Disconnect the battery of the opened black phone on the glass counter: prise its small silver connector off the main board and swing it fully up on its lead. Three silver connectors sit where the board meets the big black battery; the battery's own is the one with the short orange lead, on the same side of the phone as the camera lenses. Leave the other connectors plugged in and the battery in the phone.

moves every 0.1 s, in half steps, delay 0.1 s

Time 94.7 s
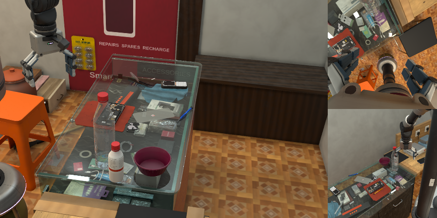C531 R417652543500600500419500441120e362535574

hold
R511506512500496500500
R526516530499490498500
R544528554497484497500
R556540571499478496500
R563550578499476496500
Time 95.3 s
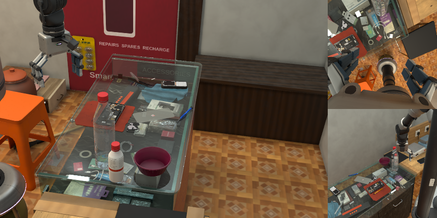C531 R425657553502600499426501433120e368538578

R564558577498474494500
R561562574498474494500
R557566572498474494500
R553570568498474494500
R551572562498474494500
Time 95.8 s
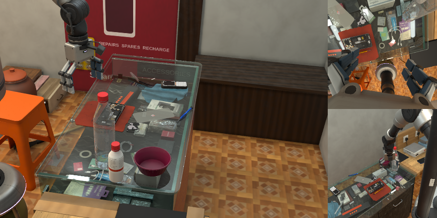C531 R440673572506600497443501418120e381550586

R548578559498472494500
R546582556499472493500
R543588553499474493500
R541590547498474494500
R534592542499476496500
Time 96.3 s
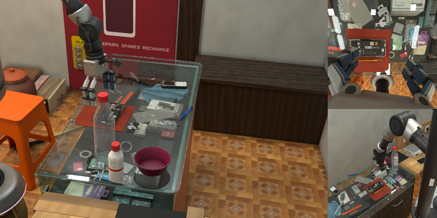C531 R450692585510599497462501408120e391563592

R530586538499476496500
R524572527499482496500
R517556520499486496500
R509534511499492496500
R504514505500496497500
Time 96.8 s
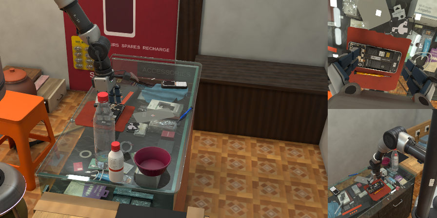C531 R457712592513599498479501402120e398583597

hold
R499500498
hold
hold
R500502500
R500508500
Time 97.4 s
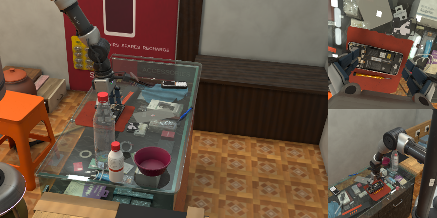C531 R457712593514599498479501402120e398583597

R500514500
R500516500
R500514500
R500512500
R500510500
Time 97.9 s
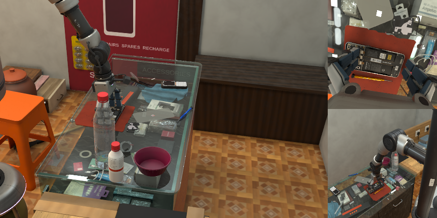C531 R457715592514599498479501402120e399586597

hold
R500502500
R500502500500500500495
hold
hold
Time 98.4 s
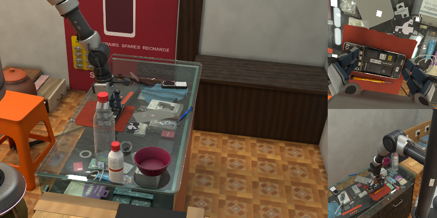C531 R457716593514599498479501402119e399587597

R500500500
hold
hold
R500500500500500500494
hold
R500498500
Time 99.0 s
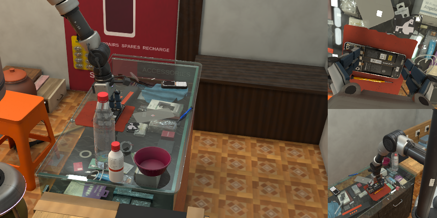C531 R457716593514599499479502402117e399587597

R500498500502500499505
R500498500504500499500
hold
R500498497503500500500
R500498497502500499500
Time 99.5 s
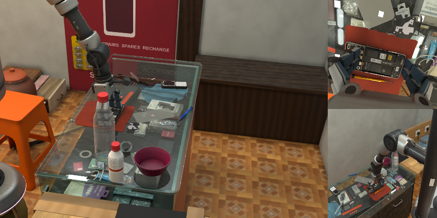C531 R457715593514599502479505402116e399586595

R499500498502500499500
R499500498
hold
hold
hold
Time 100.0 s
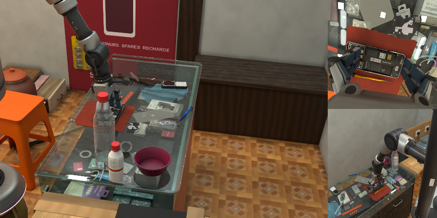C531 R457715592515599504479507402114e399585594

R500504500498502501514
hold
hold
R500500500499500498500
hold
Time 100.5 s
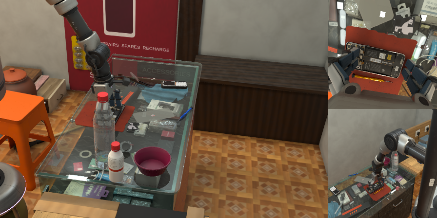C531 R457715592515599504479507403120e399585594

R500504500497500500500
R500508500496500501500
R499508498496500501500
R498502494
R499496493
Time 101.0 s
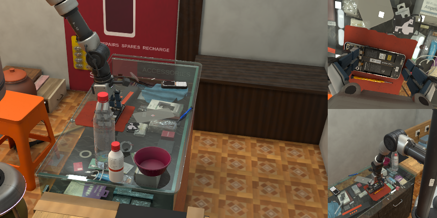C531 R457716592515599501479504402120e399586595

R499494493
R498494494
R496496493
R499496493
R501498492
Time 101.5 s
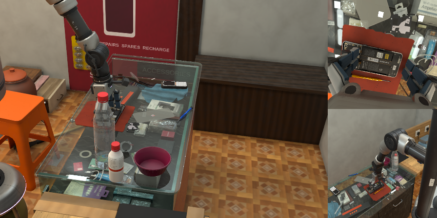C531 R456715591515599501479504402120e399585594

R499498493
R499500493
hold
hold
R500500500
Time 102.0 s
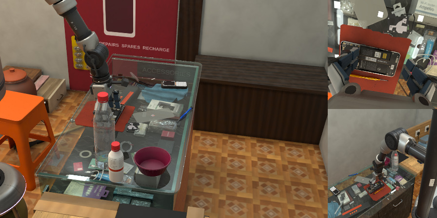C531 R456715589515599501479505402120e398585593

R503498503500498500500
R504492507
R504476510500498500500
R502458509
R501434507
R500418506
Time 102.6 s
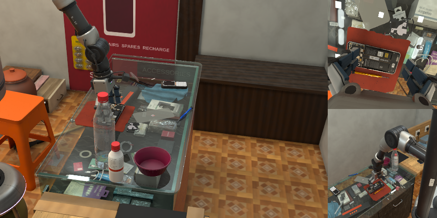C531 R457709591515599502480505402120e398581594

R501416504
R501426504
R501448502
R500466500
R499486498
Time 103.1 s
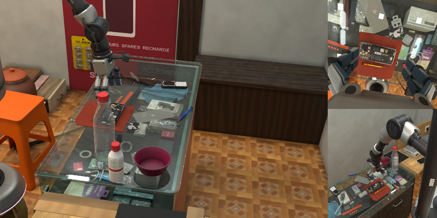C531 R457690592515599501480504402120e392566595

hold
hold
hold
hold
hold
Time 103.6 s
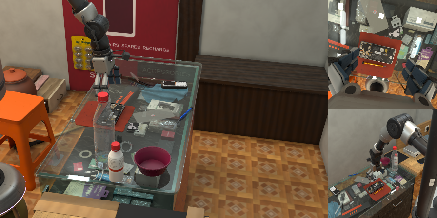C531 R457690591515599502480505402120e392565595

hold
hold
hold
hold
hold
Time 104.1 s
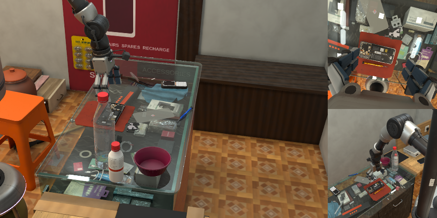C531 R457690591515599502480505402120e392565595

done
